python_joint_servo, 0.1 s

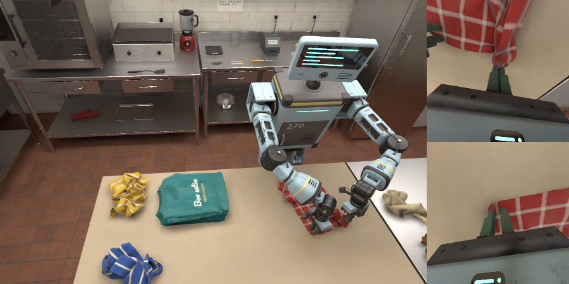R joints 91 5 -104 55 88 -69 -51, 557 -47 834, 1 0 -100, -98 -21 -1, 14. L joints 94 22 -95 77 -103 76 -110, 552 112 897, 9 0 -100, -21 98 -2, 2. Torso joints 489. Base. Camera 1165 -648 2004, -74 10 -67, 11 99 3
right.servo_j([1.596, 0.095, -1.822, 0.960, 1.527, -1.212, -0.883])
right.gripper.move(0.014)
left.servo_j([1.633, 0.376, -1.658, 1.341, -1.789, 1.327, -1.928])
left.gripper.move(0.002)
torso.move(0.489)
base.move(0.000, 0.000, 0.000)

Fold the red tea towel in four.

right.servo_j([1.595, 0.102, -1.825, 0.975, 1.522, -1.207, -0.874])
right.gripper.move(0.010)
left.servo_j([1.634, 0.376, -1.658, 1.340, -1.789, 1.328, -1.929])
left.gripper.move(0.000)
